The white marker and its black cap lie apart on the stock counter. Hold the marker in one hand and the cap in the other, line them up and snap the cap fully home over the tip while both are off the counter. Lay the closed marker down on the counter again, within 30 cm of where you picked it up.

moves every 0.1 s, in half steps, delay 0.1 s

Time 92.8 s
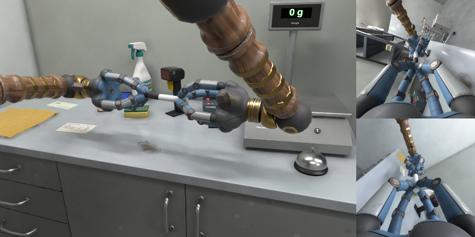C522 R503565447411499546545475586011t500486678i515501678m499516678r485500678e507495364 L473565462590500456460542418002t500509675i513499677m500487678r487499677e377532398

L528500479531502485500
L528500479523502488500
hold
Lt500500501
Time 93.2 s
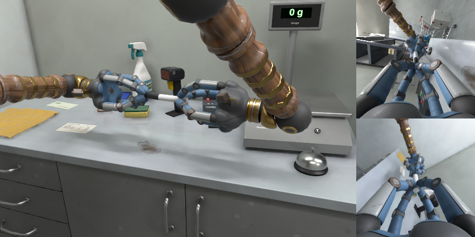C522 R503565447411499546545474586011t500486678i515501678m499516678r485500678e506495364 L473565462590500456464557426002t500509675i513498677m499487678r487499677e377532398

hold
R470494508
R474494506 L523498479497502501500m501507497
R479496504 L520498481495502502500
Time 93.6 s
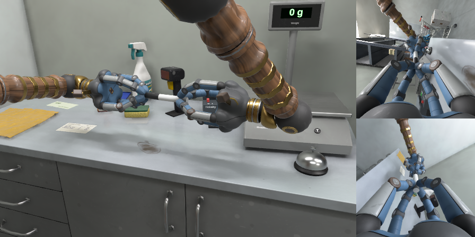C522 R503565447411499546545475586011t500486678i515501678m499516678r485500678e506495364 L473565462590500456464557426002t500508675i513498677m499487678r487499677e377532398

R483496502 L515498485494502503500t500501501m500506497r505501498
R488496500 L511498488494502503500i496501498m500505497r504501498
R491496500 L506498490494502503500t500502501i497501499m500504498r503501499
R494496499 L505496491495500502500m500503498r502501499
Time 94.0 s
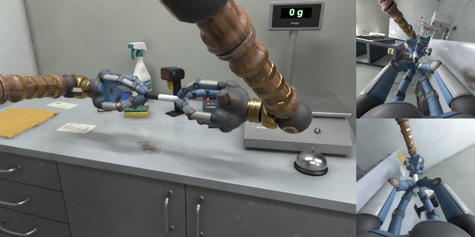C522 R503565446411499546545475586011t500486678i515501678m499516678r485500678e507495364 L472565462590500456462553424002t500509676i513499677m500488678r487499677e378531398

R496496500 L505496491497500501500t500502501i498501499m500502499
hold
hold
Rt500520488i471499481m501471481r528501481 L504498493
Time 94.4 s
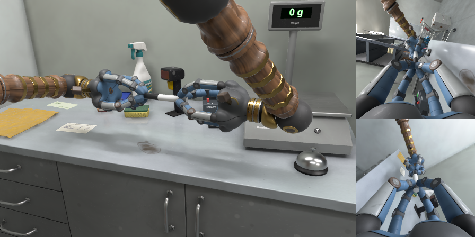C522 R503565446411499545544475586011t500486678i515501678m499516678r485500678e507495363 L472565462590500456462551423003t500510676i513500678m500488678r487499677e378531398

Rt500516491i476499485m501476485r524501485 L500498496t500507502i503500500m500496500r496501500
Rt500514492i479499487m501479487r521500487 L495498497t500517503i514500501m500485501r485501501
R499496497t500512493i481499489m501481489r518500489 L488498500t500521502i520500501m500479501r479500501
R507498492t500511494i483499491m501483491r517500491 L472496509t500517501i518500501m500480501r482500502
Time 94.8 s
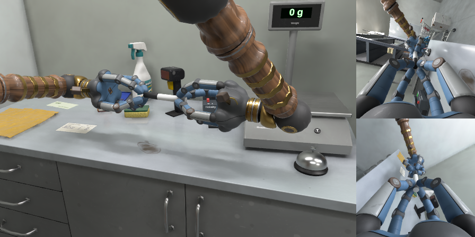C522 R503565447411499545544475586012t500485678i516501678m499517678r484499678e506495364 L471565462589500455461550423023t500522679i521500678m500480678r479500678e378531399

R512500491501500498500i485499491m501485491r515501491 L460496514m500488501r489500501
R512508495501500489500t500510495i485499492m501485492r515501492 L464496512503494506500t500504500m500495500e470496504
R509516500505502480500i486499492m501486492r514501492 L472494505507488516500e448528473
R506522501508502473500t500509495m501487493 L472492500510482519500e445542455
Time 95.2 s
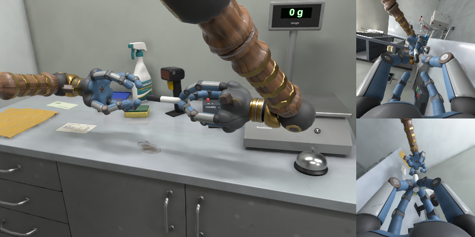C522 R505567447411503546543471586012t500485679i516501679m499517678r484500679e507495363 L464566466591504458462550422050t500535679i535500679m500465679r465500679e373530400

R506526501508500470500i487499493r513500493 L471488502511480522500e449540451
R505530503509498468500 L469488501513478526500e455538450
R509534505511498467500 L467488502515474527500e458538444
R509538505513498468500m501488494 L465484501516472529500
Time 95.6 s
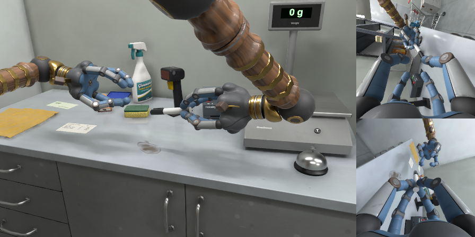C522 R506574448414520546534456583012t500485679i516501679m499517678r484499679e503494365 L457564468594525475465551421051t500535679i535500679m500465679r465500679e361541387

R505538503514496471500r512501493 L463480497515472531500
R503536502515494474500 L459478495516470532500
R504538500516494475500 L459478495516470532500
R503540499514494478500 L459474495516474529500
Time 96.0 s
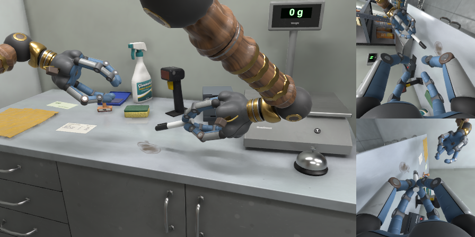C522 R508583449417533545519441578012t500485679i516501679m499517679r484500679e501497364 L448561469587549501471553420051t500535679i535500679m500465679r465500679e354549373

R503536499508496486500 L460476494514476528500
R503532499504498493500 L464478494511480525500
R501524498502500497500e523516483 L473480492509486517500
R500516496e519510487 L481486494505490512500
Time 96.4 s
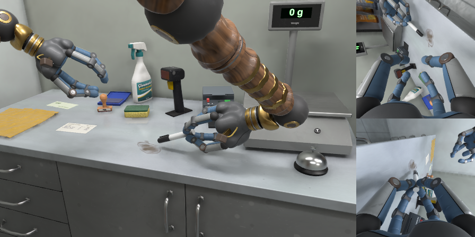C522 R508592450419538545511435575012t500485679i516501679m499517679r484500679e503502361 L439557469574563521475556421051t500535679i535500679m500465679r465500679e353553365

R500510496e516510488 L487490495504494509500
Re513510489 L491492495502496505500
R501500498
hold
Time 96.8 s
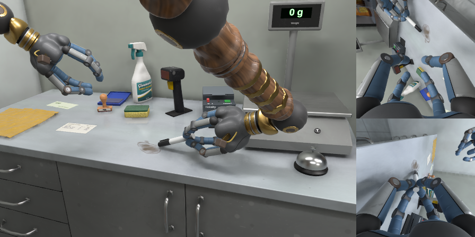C522 R508594450419539545511435575012t500485679i516501679m499517679r484500679e505504360 L436555469570567526476556421051t500535679i535500679m500465679r465500679e353554363

R500498496501502498500
hold
R499496497500500500500
hold
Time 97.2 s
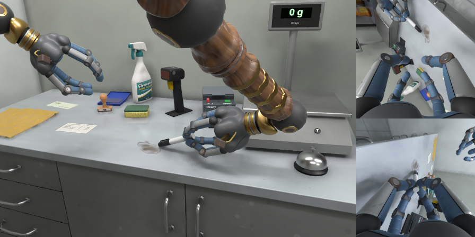C522 R508594450420539546511435575012t500485679i516501679m499517679r484500679e504504360 L436555469570567526476556421051t500535679i535500679m500465679r465500679e353554363

hold
hold
hold
L501500498
Ri488500493m501487493r512500493
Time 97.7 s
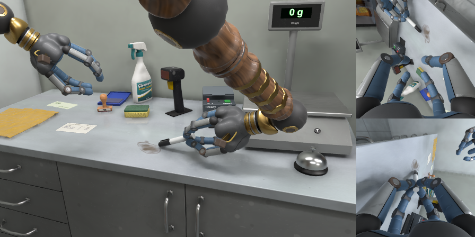C522 R508594450420539546511435575012t500485679i516501679m499517679r484500679e504504360 L436555469570567526475556421051t500535679i535500679m500465679r465500679e353554363

hold
hold
R504504493497500494500t500505498i493500497m500493497r507500497
R504514493493500484500t500501500i499500500m500499500r501500500
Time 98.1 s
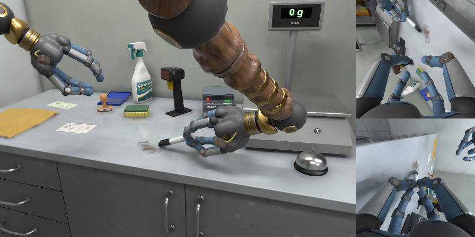C522 R508594450420539545511435575012t500485679i516501679m499517679r484500678e504504360 L436556469570567526475556421051t500535679i535500679m500465679r465500679e353554363

R498526495488500477500t500499500i501500500m500501500r499500500
R495532497483500472500t500499499i502500500m500502500r499500499
R497524498481500469500t500499499i502500500m500502500r499500499e454484516
R497510498482500467500t500498499i503500500m500503500r498500499
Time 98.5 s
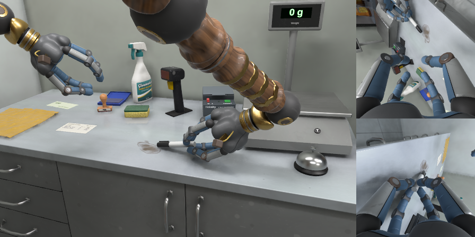C522 R509601450427555541501441581017t500483680i518501679m499519679r481499680e496502363 L436556469570567526476556421051t500535679i535500679m500465679r465500679e353554363

R497500498486500472500t500492499i508499499m501508499r493500499
R498496499488500477500t500485499i515499499m501515499r486501499
R499496497490500485500t500485500i516499500m501515500r485501500
R499494497494500490500t500488501i510500501m501508501r490500501
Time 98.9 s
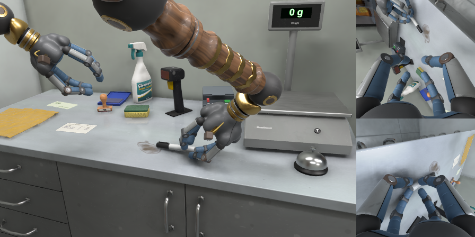C522 R509603450441573534490452587032t500475678i525500678m499526678r475500678e483497366 L436556469570567526476556421051t500535679i535500679m500465679r465500679e353554363

R502492497t500491502i504500501r494500501
R500486496t500493502r496499501
R503468495t500495502r499500501
R506446494t500500501r501500500e493470512
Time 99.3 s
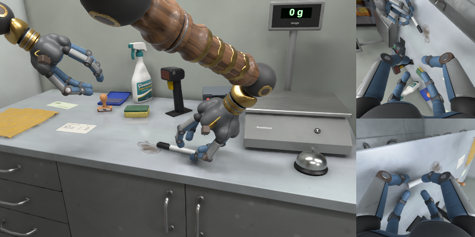C522 R509600450444577532488455588053t500462679i535500679m500535679r464500679e478494367 L436556469570567526475556421051t500535679i535500679m500465679r465500679e353554363

R512426491t500503500e491458516
R521414487t500504499e491454516
R530414480e499462513
R536422477e508464511
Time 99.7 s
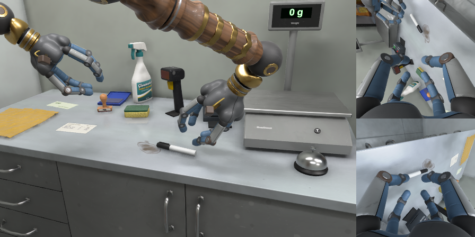C522 R512586448445577532488454588051t500464679i535500679m500535679r465500679e474486370 L436556469570567526476556421051t500535679i535500679m500465679r465500679e353554363

R532440479
R524460486499498502500
R512480491
hold
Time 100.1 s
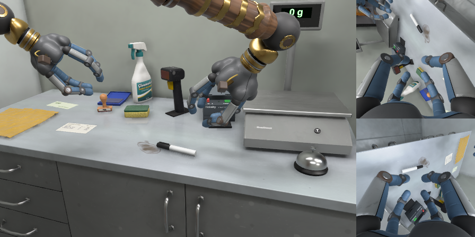C522 R518573444444577532488455588050t500465679i535500679m500535679r465500679e474480372 L436556469570567526475556421051t500535679i535500679m500465679r465500679e353554363

hold
hold
hold
hold
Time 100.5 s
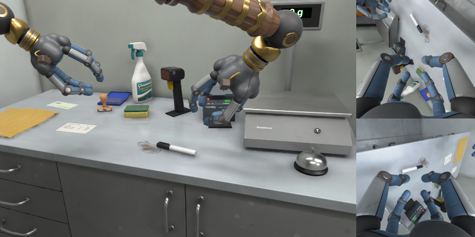C522 R518572444444577531488455588050t500465679i535500679m500535679r465500679e474480372 L436556469570567526476556421051t500535679i535500679m500465679r465500679e353554363

hold
hold
hold
hold
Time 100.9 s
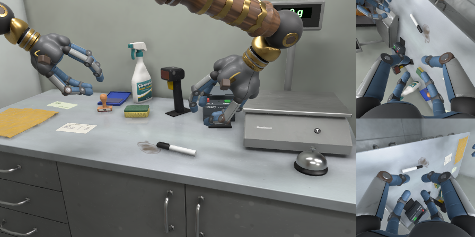C522 R518572444444577531488455588050t500465679i535500679m500535679r465500679e474480372 L436556469570567526475556421051t500535679i535500679m500465679r465500679e353554363

done
